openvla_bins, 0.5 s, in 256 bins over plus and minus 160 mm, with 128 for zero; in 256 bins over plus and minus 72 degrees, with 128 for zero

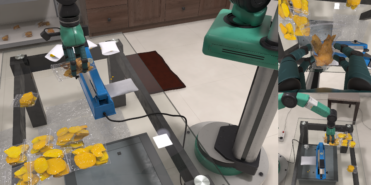R -212 -92 885, -2 79 62, -42 -57 71, 56, tips 18 -40 146, 18 32 146, -18 31 147, -18 -32 147. Camera 692, -1 -78 -62

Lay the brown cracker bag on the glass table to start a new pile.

201 162 85 128 128 128 109 128 128 128 128 128 128 128 128 128 128 128 128
